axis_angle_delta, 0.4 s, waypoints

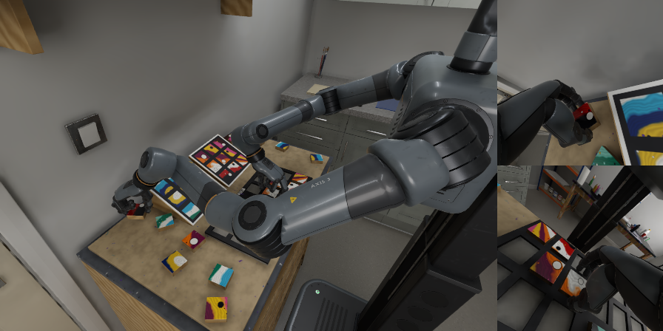R 417 4 52, 1 0 -100, -100 -2 -1, 53, tips 16 12 123, 27 82 125, 6 82 125, -14 42 56. L 730 319 70, 0 0 -100, -88 -47 0, 45, tips 17 -16 123, 26 -78 124, 6 -77 125, -13 -40 59. Base. Camera 185 631 645, 37 -71 -60, -88 -48 3

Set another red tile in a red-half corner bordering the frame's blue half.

right position: 0.6 -3.1 3.0; rotation: -0.08 -0.04 -1.00 0.9; gripper: 6.2; thumb: 0.0 -0.4 0.0; index: 0.1 0.4 0.0; middle: 0.0 0.4 0.0; ring: 0.0 -0.2 0.9
left position: -11.2 -0.4 0.0; rotation: 0.03 0.05 -1.00 5.7; gripper: 3.1; thumb: 0.1 -1.3 -0.2; index: -0.1 0.6 -0.1; middle: 0.0 0.8 -0.1; ring: 0.0 -0.1 -0.2
base: 0.0 0.0 0.0
